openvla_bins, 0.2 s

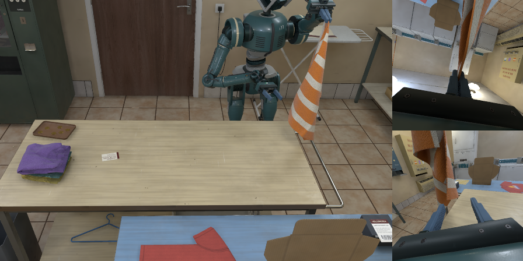R 430 -177 1914, 38 66 -65, -90 9 -44, 60. L 572 -482 1529, 12 80 -59, 99 -5 13, 3. Base. Camera 2050, 3 -80 -59

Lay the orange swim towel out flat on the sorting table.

131 130 129 129 133 127 140 127 129 127 129 124 125 0 128 128 128
